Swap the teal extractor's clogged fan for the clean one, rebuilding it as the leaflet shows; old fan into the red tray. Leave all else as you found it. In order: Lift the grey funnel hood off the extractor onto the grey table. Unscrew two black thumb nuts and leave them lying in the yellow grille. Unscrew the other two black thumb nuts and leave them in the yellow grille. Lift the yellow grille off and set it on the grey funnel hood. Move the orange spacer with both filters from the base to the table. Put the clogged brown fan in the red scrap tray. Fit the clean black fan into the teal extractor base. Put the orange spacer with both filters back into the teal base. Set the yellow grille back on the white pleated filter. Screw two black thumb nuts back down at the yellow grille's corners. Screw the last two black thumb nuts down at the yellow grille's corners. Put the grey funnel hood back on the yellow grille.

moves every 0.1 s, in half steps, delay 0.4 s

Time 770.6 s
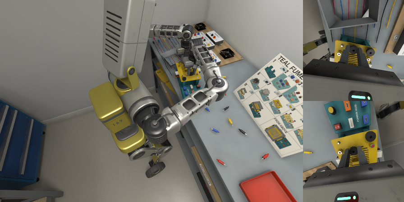C556 R546675414500600500401500489024e553623343 L538675444500600500599500510024e469624464

R497470497500502500500e500478500 L504468501500502500500
R491476494500514500500e502478494 L510474501500512500500
R486490490500526500500e504490493 L516490502500524500500e512492493
R483498487500532500500 L522498504500532500500
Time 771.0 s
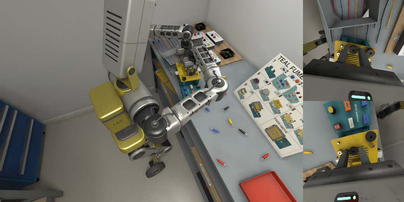C556 R545674414500600500401500489032e553622342 L539674444500600500599500510032e469624464

R479498484500534500500 L524498504500536500500
R476502481500534500500 L522502502500536500500
R478502482499534502500 L524500504500534500500
R478500482499536502500 L524500504500534500500
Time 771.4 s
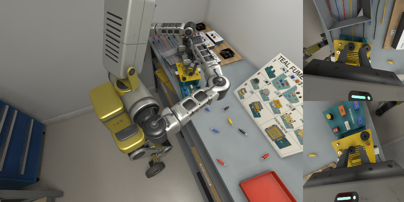C556 R543670412500600501400500506032e554619341 L542670445500600500600500494032e472622463

R477500484500536500500 L524502502500534500500
R477500484500534500500 L524502502500534500500
R481500485500532500500 L522500504501532498500
R488500491500520500500 L512500501501520498500
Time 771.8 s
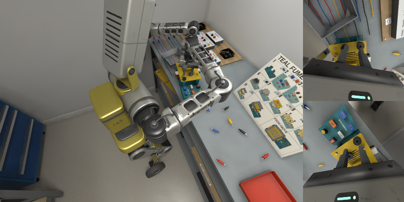C556 R538670408500600500405500532032e555619338 L547670446500600500595500468032e477622460

L504500501
hold
L500500500500500500500
hold
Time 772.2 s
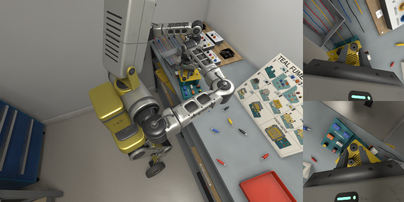C556 R534671405500600501414500552032e556619337 L551671446500600500585500448032e480622458

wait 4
R500516500 L500514500
R500528500 L500526500
R502520501 L500520500
L500506500
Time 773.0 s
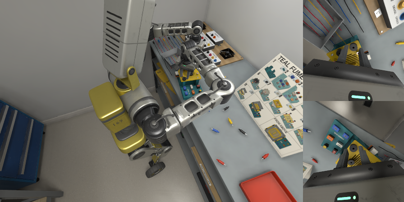C556 R534670405500600501414500552032e556619337 L551671446500600500585500448032e480622457

hold
R500500500500500500468 L500500500500500500468
hold
hold
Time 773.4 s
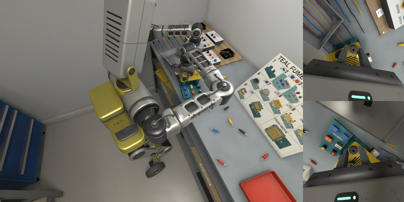C556 R534674406500600501414500552032e556621337 L551674446500600500585500448032e480624458

hold
R500500500498496499500 L500500500500496500500
R500500500498474499500e501496498 L500500500500472500500
R500500500500448500500 L500500500500448500500
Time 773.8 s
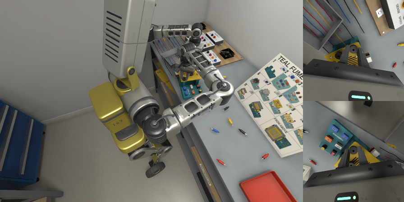C556 R534674405500600501414500552025e556621337 L551674446500600500585500448025e480624458

R500500500500434500500 L500500500500436500500
R500500500500432500500 L500500500500434500500
R500500500500434500500 L500500500500434500500
R500500500500436500500 L500500500500434500500e502496501
R500500500500434500500e501496498 L500500500500434500500
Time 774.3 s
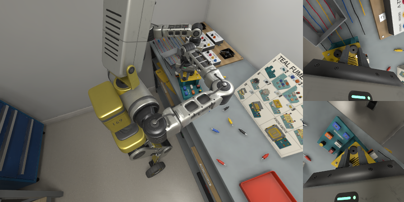C556 R534674405500600500404500528024e556621337 L551674446500600500596500471025e480624458

R500500500500434500500 L500500500500434500500
R500500500500434500500 L500500500500434500500
R500500500500440500500 L500500500500440500500
R500500500500462500500 L500500500500462500500
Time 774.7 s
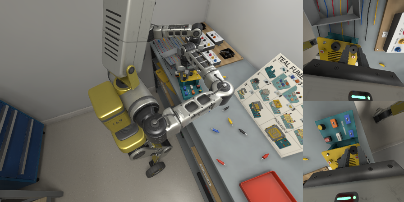C556 R534674405500600500402500478024e556621337 L551674446500600500598500521025e480623458

hold
hold
hold
hold
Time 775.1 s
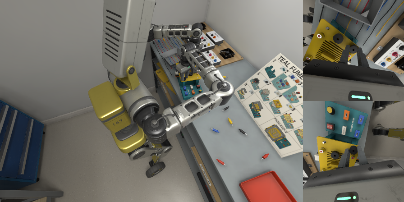C556 R534674405500600500422500437024e556622337 L551674446500600500578500562025e480624457

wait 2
R500500500500546500510 L500500500500546500510
R500500500500592500506e500494500 L500500500500592500506e499496502
R500500500500608500500 L500500500500608500500
R500500500500610500500 L500500500500610500500
R500500500500610500500e501498498 L500500500500610500500
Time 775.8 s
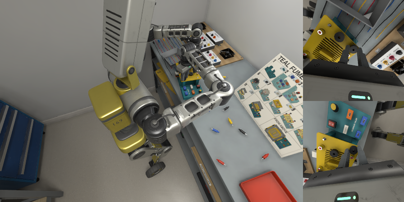C556 R534674405500600500421500439024e556622337 L551674446500600500579500561025e480624457

R500500500500596500470 L500500500500594500470
R500500500500518500500 L500500500500518500500e499496502
R500500500500434500500 L500500500500434500500
R500500500500396500500e501496498 L500500500500396500500
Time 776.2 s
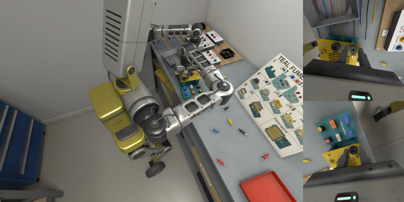C556 R534674405500600500401500516030e556621337 L551674446500600500599500484031e480624458

R501500498500390500500 L500500500500390500500e499498502
R501500498500390500500 L500500500500390500500
R501500498498390499500 L500500500500390500500
R500500500498390499500 L500500500500390500500e499500502
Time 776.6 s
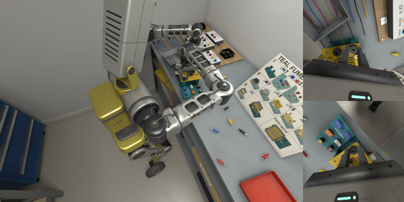C556 R534674405500600500401500510025e556621337 L551674446500600500599500490025e480624458

R500500500500406500510 L500500500500406500510
R500500500500484500505 L500500500500484500505
R502500501500566500500 L500500500500566500500
R500500500500602500500e501494498 L500500500500602500500e499498504
